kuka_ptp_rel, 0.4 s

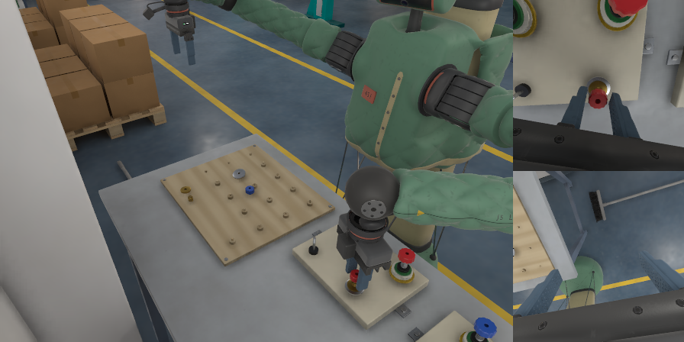R joints 125 64 -100 112 -68 104 -131, 645 -367 1091, 0 0 -100, 0 -100 0, 110. L joints 119 73 -114 117 99 -90 -152, 647 441 887, 0 0 -100, 24 97 0, 32. Torso joints 465. Camera 1048 765 1497, -40 -70 -59, -86 52 -3

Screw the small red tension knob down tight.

L: PTP_REL {A1 1.11, A2 -0.08, A3 -1.31, A4 0.07, A5 0.08, A6 0.45, A7 46.47}
